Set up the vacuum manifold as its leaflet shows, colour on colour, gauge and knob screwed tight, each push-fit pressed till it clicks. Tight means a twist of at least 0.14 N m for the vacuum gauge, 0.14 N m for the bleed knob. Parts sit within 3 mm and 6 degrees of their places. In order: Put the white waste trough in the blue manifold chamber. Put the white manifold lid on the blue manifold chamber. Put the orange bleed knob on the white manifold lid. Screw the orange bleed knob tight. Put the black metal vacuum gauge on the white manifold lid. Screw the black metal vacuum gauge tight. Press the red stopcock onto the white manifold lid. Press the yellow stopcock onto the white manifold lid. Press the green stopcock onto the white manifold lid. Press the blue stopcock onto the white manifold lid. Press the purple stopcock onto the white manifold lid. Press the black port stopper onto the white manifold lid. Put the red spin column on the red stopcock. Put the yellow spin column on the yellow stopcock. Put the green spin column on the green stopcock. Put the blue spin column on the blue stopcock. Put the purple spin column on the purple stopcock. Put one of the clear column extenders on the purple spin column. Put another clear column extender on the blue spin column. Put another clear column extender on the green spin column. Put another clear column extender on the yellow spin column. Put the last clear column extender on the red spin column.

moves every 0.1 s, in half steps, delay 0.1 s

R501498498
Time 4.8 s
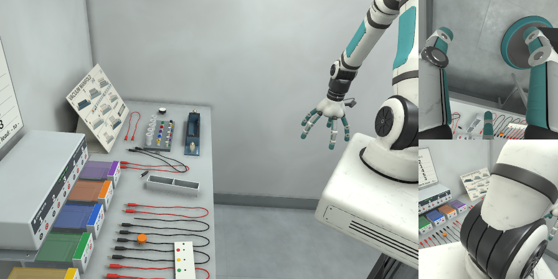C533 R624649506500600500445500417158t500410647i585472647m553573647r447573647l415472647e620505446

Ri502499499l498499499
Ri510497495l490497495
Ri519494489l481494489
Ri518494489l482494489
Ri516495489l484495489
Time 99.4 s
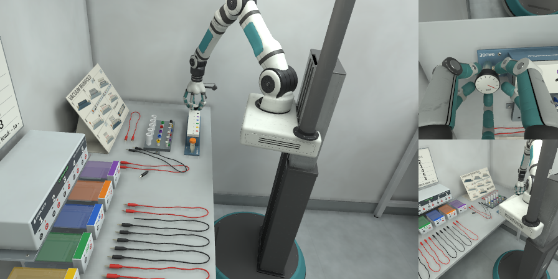C533 R498694632500600500429500430046t500469647i530490646m518525646r482525646l470490647e537551584

R500498500500398500500
R500498500500398500500
R502500499499400502500
R502498499499400502500
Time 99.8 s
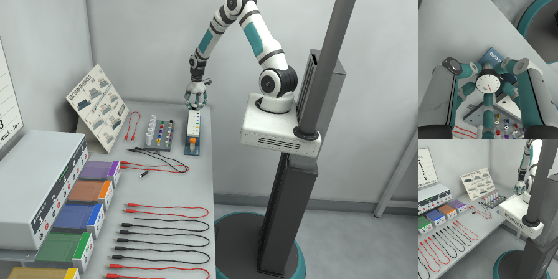C533 R498694633500600500498500400046t500469647i530490646m518525646r482525646l470490647e537551584

R502498499502408501500
R501498498502444501500
hold
hold
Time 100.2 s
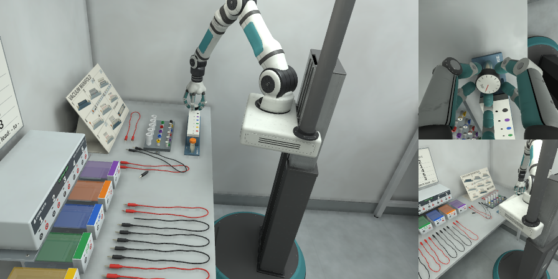C533 R498694632500600500540500409046t500469647i530490646m518525646r482525646l470490647e537551584

Rt500501500
R502496499t500505500i497502500m498498501r502497500l504501500
Rt500506500i496502500m498497501r503496500l505502500
Rt500506500i496502500m497496500l505502500
R502500499500506500500t500500499i495501500m497495500r503496500l504502500
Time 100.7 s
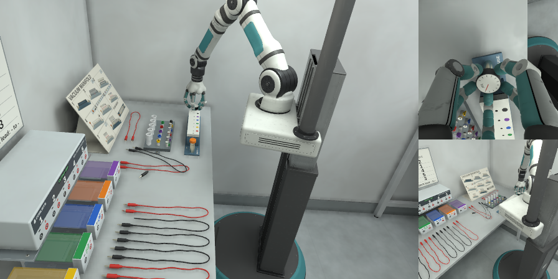C533 R498694633500600500540500408040t500473648i527491647m517523647r484523647l474492647e537551584

R502500499500542500500t500505498i495501498m497496498r502497498l505501498
R502500499500582500500t500510495i489503495m493491495r506491495l511503494
R501500498500600500500t500515493i484506491m489486491r509486491l518505490
R501500498500602500500t500515493i484506491r510486491
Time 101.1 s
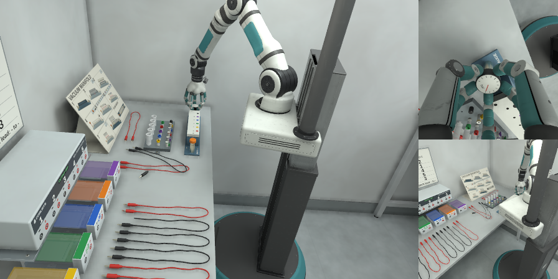C533 R498694633500600500490500400036t500474647i525491646m516521646r485521646l475492646e537551584

R501498496500600500500r509486492
R501498496500600500500
R503498497500602500500t500514494l517504492
R501498496500602500500
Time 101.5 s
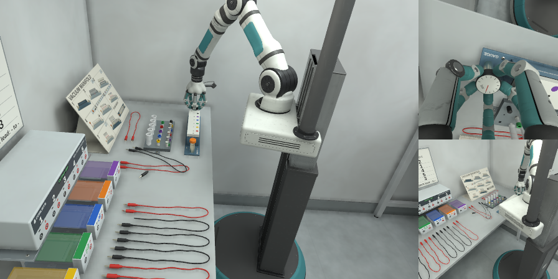C533 R498694633500600500424500435036t500474646i525492646m515521646r485521646l475492646e537551584

R501498496500602500500
R501498496499602502500
R501498496499602502500
R501498496498602499500
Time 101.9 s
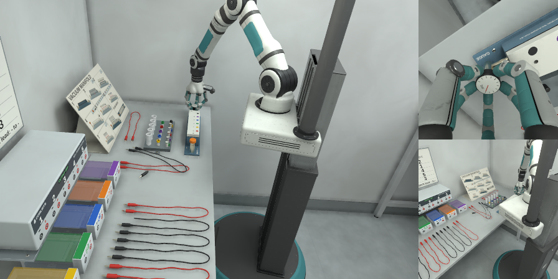C533 R498694633500600500400500507036t500474647i525492646m515521646r484521646l475492646e537551584

R501498496498600499500
R501498496500600500500
R501498496500602500500
R501498496500602500500
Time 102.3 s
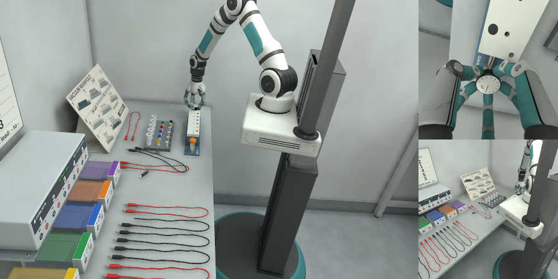C533 R498694633500600500433500574036t500474646i525492645m515521646r484521646l475492646e537551584

R501498496499602502500
R501498496499602502500
R501498496500602500500
R501498496500600500500
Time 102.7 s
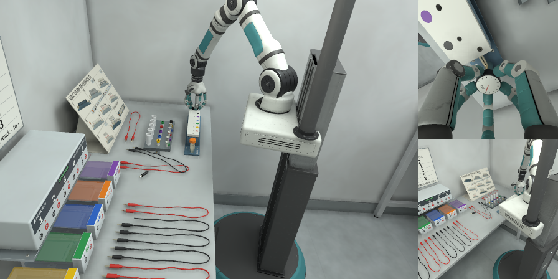C533 R498694633500600500504500600036t500475646i525492645m515522646r484521646l475492646e537551584

R501498496500600500500
R501498498500602500500
R501498498500602500500
R501498496502602501500
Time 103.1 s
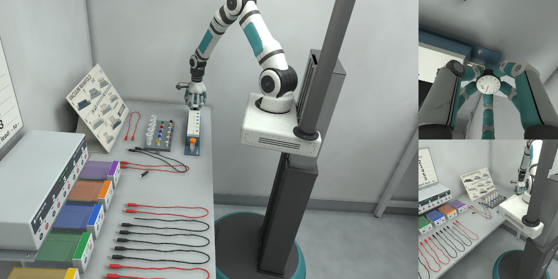C533 R498694633500600500572500569036t500475646i525492645m515522646r485521646l475493646e537551584

R501498496502602501500
R501498498500602500500
R501498498500602500500
R501498498500600500500i484504493
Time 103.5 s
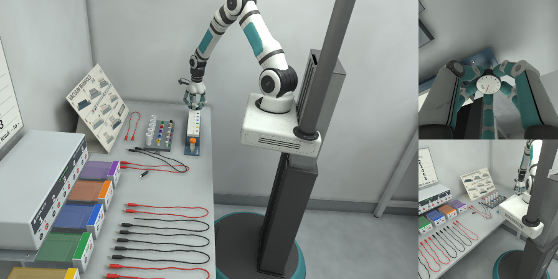C533 R498695633500600500600500498036t500475646i525492646m516522646r485521646l475493646e537551584

R501498496500600500500l518503492
R501498496500592500500
R501498496500556500500
hold
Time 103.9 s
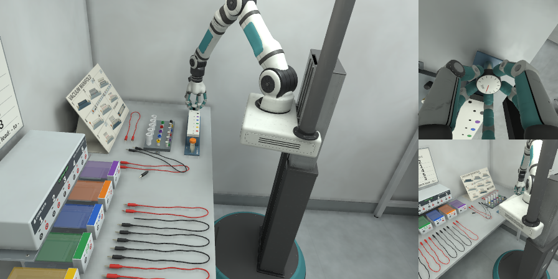C533 R498695633500600500581500441036t500474647i525492646m516521646r485521646l476493646e537551584

hold
Rt500513494i485505493m489487492l516502492
Rt500506498i492503497m495494497r504493497l508501497
R502496499t500499500i499500500m500500501r500500501l500501500
Ri501500500m500501500r500501500l499500500
R501500498500492500500r500501500
